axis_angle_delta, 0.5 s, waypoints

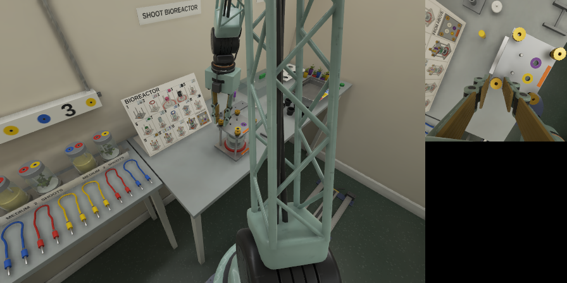R 549 -355 187, 0 0 -100, -94 -34 0, 34. Base. Camera 41 155 738, 54 -48 -69, -67 -74 0

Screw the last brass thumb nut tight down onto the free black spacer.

position: 0.0 0.0 0.0; rotation: 0.02 -0.01 1.00 0.5; gripper: 2.3
base: 0.0 0.0 0.0
